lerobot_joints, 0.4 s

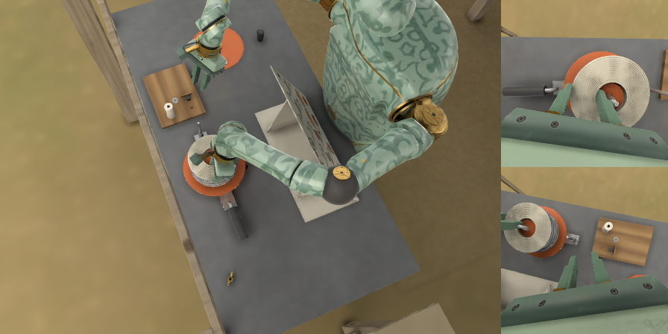R joints 110 40 -86 101 -123 98 6, 560 -155 223, 33 14 -93, 42 -91 1, 25. L joints 112 20 -109 80 -110 80 25, 608 90 129, 26 -5 -96, -22 -98 -1, 46. Torso joints 292. Base. Camera 693 518 1276, -15 -33 -93, -93 38 2
{"right_j1.pos": 109.6, "right_j2.pos": 40.3, "right_j3.pos": -86.5, "right_j4.pos": 100.6, "right_j5.pos": -123.1, "right_j6.pos": 98.2, "right_j7.pos": 6.0, "right_grip.pos": 23, "left_j1.pos": 112.3, "left_j2.pos": 19.7, "left_j3.pos": -108.9, "left_j4.pos": 80.0, "left_j5.pos": -110.0, "left_j6.pos": 80.4, "left_j7.pos": 24.6, "left_grip.pos": 42, "t1.pos": 291.8, "forward.pos": 0.0, "left.pos": 0.0, "turn_left.pos": 0.0}

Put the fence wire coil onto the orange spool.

{"right_j1.pos": 109.6, "right_j2.pos": 40.4, "right_j3.pos": -86.4, "right_j4.pos": 100.6, "right_j5.pos": -123.1, "right_j6.pos": 98.1, "right_j7.pos": 5.9, "right_grip.pos": 23, "left_j1.pos": 112.3, "left_j2.pos": 19.6, "left_j3.pos": -108.6, "left_j4.pos": 81.1, "left_j5.pos": -110.5, "left_j6.pos": 80.0, "left_j7.pos": 26.4, "left_grip.pos": 33, "t1.pos": 291.6, "forward.pos": -0.2, "left.pos": 0.0, "turn_left.pos": 0.0}
